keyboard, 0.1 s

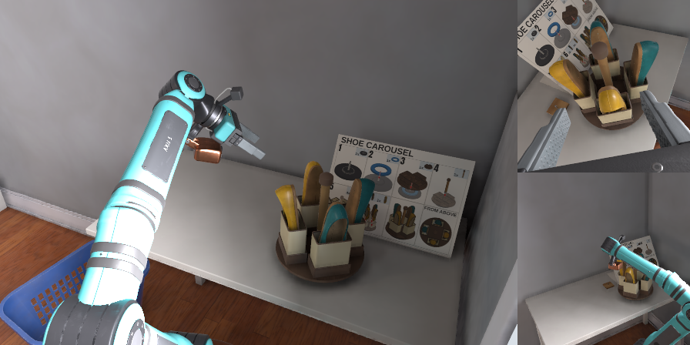R -6 518 947, 75 65 12, 17 -1 -99, 75. Camera 925, 0 53 85, 100 0 0

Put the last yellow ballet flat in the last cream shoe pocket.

> r1
